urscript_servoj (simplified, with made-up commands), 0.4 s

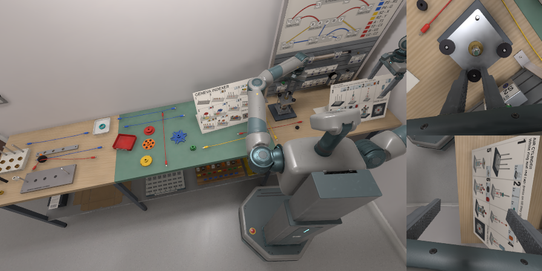R joints 152 63 -129 100 -62 105 -59, 484 -473 346, 0 0 -100, 100 0 0, 128. L joints 97 -2 -86 62 -86 96 -140, 673 -94 157, 0 0 -100, 41 91 0, 26. Torso joints 610. Base. Camera -378 445 1192, 58 6 -82, -2 -100 -8
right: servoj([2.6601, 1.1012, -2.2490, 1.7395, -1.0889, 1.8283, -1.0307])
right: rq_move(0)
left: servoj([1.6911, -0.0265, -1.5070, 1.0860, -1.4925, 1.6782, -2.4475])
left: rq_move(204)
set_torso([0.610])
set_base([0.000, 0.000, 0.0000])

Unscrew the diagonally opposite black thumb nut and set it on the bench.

left: servoj([1.7012, -0.0264, -1.5269, 1.0842, -1.4732, 1.6643, -1.5162])
left: rq_move(255)
set_base([0.000, 0.000, 0.0002])
